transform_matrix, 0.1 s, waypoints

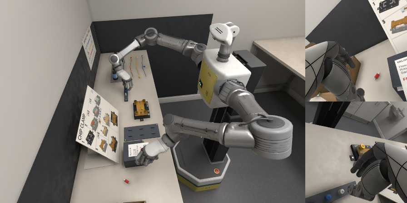R 637 -247 92, 11 3 -99, -69 72 -5, 27, tips 15 29 134, 26 72 135, 7 72 136, -11 43 72. L 565 419 143, 32 11 -94, -89 -32 -34, 34, tips 14 -16 125, 16 -86 127, 7 -47 80, -11 -43 71. Base. Camera 571 818 891, -9 -73 -67, -99 14 -2
right matrix: -0.713 -0.693 0.109 0.637 -0.694 0.719 0.033 -0.247 -0.102 -0.052 -0.993 0.092; gripper: 0.027; thumb: 0.015 0.029 0.134; index: 0.026 0.072 0.135; middle: 0.007 0.072 0.136; ring: -0.011 0.043 0.072
left matrix: 0.341 -0.885 0.315 0.565 -0.940 -0.322 0.114 0.419 0.000 -0.336 -0.942 0.143; gripper: 0.034; thumb: 0.014 -0.016 0.125; index: 0.016 -0.086 0.127; middle: 0.007 -0.047 0.080; ring: -0.011 -0.043 0.071
base: 0.000 0.000 0.000

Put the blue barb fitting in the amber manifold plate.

right matrix: -0.456 -0.890 -0.001 0.657 -0.890 0.456 0.000 -0.290 0.001 0.000 -1.000 0.085; thumb: 0.015 0.029 0.135
left matrix: 0.341 -0.885 0.316 0.565 -0.940 -0.321 0.115 0.419 -0.001 -0.336 -0.942 0.143; thumb: 0.013 -0.015 0.125; index: 0.016 -0.085 0.126; ring: -0.011 -0.043 0.070
